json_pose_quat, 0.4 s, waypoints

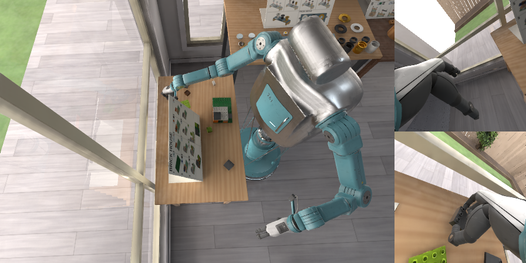R 489 -503 27, -5 14 -99, 63 -76 -14, 26, tips 17 18 107, 16 76 107, 6 43 64. L 400 439 282, 0 0 -100, -100 0 0, 96, tips 15 12 123, 21 -106 124, 4 -106 125. Base. Camera 648 279 1332, -15 -34 -93, -89 45 -2
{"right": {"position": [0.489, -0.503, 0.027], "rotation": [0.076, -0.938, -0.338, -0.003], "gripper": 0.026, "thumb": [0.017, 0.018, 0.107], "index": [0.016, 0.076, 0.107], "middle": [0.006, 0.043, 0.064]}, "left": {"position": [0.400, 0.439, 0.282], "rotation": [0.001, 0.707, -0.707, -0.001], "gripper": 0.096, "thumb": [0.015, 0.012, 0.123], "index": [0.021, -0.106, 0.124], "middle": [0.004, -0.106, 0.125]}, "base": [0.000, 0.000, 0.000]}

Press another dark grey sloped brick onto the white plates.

{"right": {"position": [0.417, -0.439, 0.040], "rotation": [0.068, -0.888, -0.454, -0.019], "gripper": 0.012, "thumb": [0.016, 0.026, 0.106], "index": [0.018, 0.068, 0.105], "middle": [0.006, 0.044, 0.063]}}
